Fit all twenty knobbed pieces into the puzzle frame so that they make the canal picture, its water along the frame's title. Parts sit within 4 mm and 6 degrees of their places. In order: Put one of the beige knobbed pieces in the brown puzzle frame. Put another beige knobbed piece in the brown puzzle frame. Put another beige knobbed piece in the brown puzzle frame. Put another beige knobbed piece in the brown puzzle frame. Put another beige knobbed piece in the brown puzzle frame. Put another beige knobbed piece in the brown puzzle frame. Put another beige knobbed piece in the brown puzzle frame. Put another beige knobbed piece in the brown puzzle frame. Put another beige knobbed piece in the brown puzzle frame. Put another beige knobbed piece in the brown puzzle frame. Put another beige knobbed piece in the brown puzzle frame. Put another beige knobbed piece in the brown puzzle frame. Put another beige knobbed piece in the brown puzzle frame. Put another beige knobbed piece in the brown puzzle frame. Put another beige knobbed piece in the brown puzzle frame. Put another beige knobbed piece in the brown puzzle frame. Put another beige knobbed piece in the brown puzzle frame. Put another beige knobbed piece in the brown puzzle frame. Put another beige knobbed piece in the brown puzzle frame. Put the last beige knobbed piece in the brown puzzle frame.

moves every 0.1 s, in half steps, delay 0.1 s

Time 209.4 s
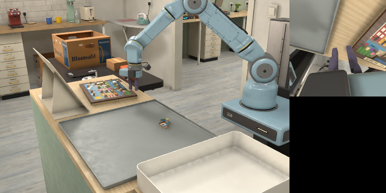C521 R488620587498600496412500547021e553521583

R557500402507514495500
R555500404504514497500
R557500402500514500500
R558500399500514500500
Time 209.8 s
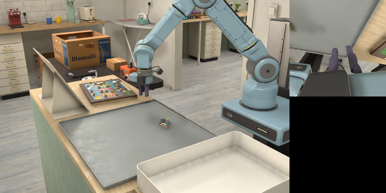C521 R500619566500600500418500557021e558513568

R555500400500514500500
R555500400500514500500e534484436
R554504408500514498500e530488438
R551508413500516498500
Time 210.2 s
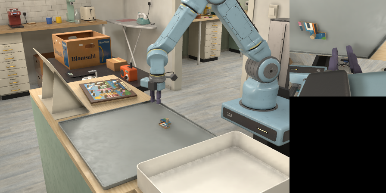C521 R512620544500600500424499565021e565509555

R539518431500516500500
R530528446500514500500
R519532467500512500500
R509528482500508500500
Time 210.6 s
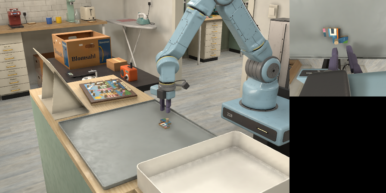C521 R520624530500600500432500574021e569509544

R503520495500506500500
R500514500
R500508500
hold
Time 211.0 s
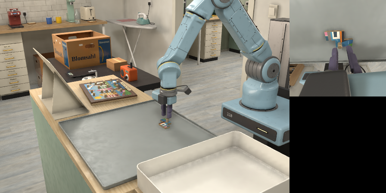C521 R521628529500600500435500576021e567511541

hold
R502504500
R502510500500498500500
R502516500
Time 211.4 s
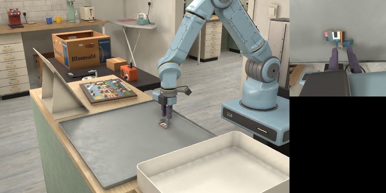C521 R521629529500600500435500576021e566511541

R500518502
R500514500
R500510500
R500508500
